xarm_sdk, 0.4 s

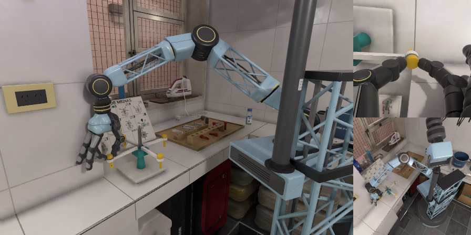R 299 718 137, 3 -5 -100, -42 91 -5, 17, tips 0 -21 174, 30 95 176, 0 20 177, -30 106 172. Base. Camera -502 727 503, 90 -34 -27, -35 -94 1
arm.set_servo_cartesian([299.4, 717.7, 137.0, -176.9, 0.2, -155.3])
arm.set_gripper_position(98)
arm.move_thumb(0.0, -21.2, 174.1)
arm.move_index(30.3, 94.5, 176.0)
arm.move_middle(0.0, 19.6, 177.3)
arm.move_ring(-30.3, 106.0, 171.6)
base.move(0.0, 0.0, 0.0)

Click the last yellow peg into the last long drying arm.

arm.set_servo_cartesian([301.1, 714.4, 142.8, -181.4, -0.3, -155.3])
arm.set_gripper_position(15)
arm.move_thumb(0.0, -4.6, 167.9)
arm.move_index(30.3, 94.3, 176.1)
arm.move_middle(0.0, -7.7, 164.8)
arm.move_ring(-30.3, 108.1, 170.6)
